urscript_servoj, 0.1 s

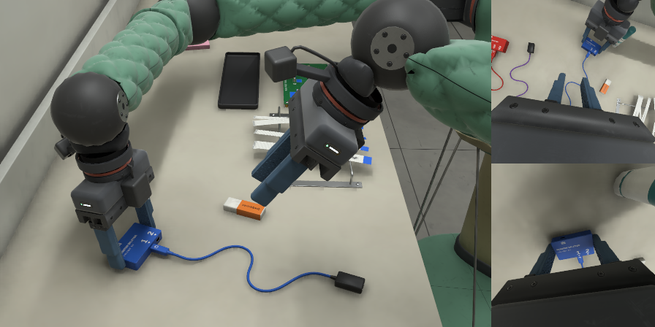R joints 86 37 -77 80 92 -96 -70, 912 -204 16, -6 13 -99, -91 -41 0, 69. L joints 91 32 -71 103 -102 76 -153, 831 -28 177, 42 -41 -81, -70 -71 0, 30. Torso joints 478. Camera 1176 315 560, -55 -59 -59, -73 68 0
servoj([1.5009, 0.6405, -1.3515, 1.3999, 1.6085, -1.6829, -1.2303]) # right
rq_move(95) # right
servoj([1.5820, 0.5538, -1.2472, 1.7929, -1.7742, 1.3214, -2.6789]) # left
rq_move(185) # left
set_torso([0.478])

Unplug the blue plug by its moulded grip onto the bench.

servoj([1.5012, 0.6398, -1.3507, 1.4000, 1.6099, -1.6845, -1.2336]) # right
rq_move(117) # right
servoj([1.5824, 0.5524, -1.2474, 1.7918, -1.7744, 1.3215, -2.6786]) # left
